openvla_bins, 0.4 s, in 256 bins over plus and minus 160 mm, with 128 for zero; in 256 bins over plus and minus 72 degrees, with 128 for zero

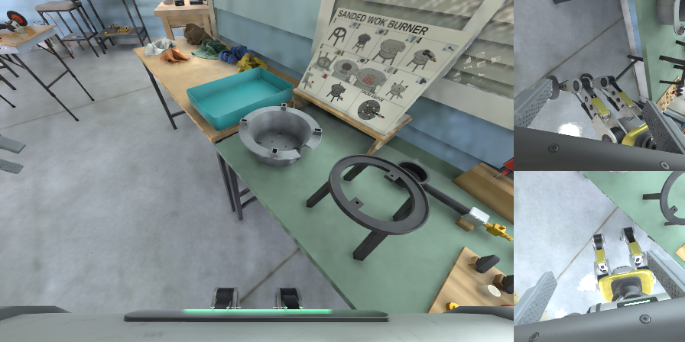R -61 -208 92, 0 61 79, 100 0 0, 110. L -489 -26 343, 63 41 66, 78 -32 -54, 110. Base. Head 0 52. Camera 496, 0 -62 -79

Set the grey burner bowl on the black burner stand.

129 128 128 128 128 128 255 129 127 128 128 128 128 255 151 126 111 128 128
